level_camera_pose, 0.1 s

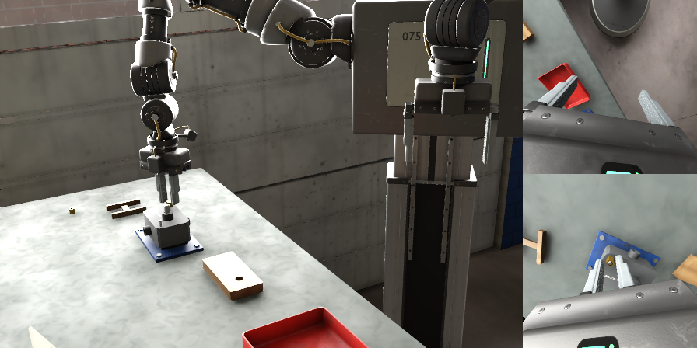R -240 531 1285, 0 100 0, 89 0 -45, 22. L 287 319 907, 0 100 0, 97 0 -22, 110. Base. Camera 619, -2 35 94, 100 4 0
R440633571500600500589500455022 L572580477500600500597500478110 B500500500

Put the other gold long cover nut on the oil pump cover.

R437628572500600500591500460022
